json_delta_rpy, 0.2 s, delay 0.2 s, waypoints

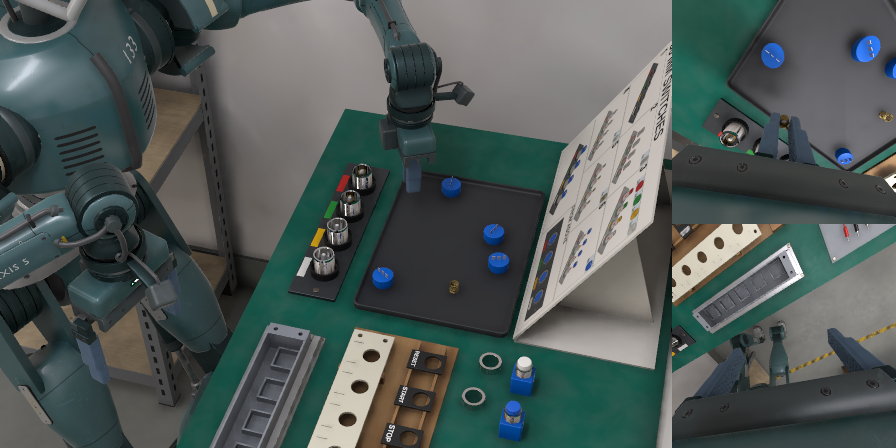R 379 -243 240, 0 0 -100, 0 -100 0, 110. L 402 315 73, 1 1 -100, 70 -71 0, 13. Base. Camera 1076 -783 1195, -44 58 -68, 82 57 -4

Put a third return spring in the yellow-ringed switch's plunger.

{"right": {"position": {"x": 0.7, "y": 0.2, "z": 0.4}}, "left": {"position": {"x": -37.2, "y": -72.7, "z": 1.6}, "rotation": {"roll": -0.2, "pitch": 0.5, "yaw": -0.1}, "grip": 0.10}, "base": {"forward": 0.2, "left": 0.6, "turn_left": 0.0}}
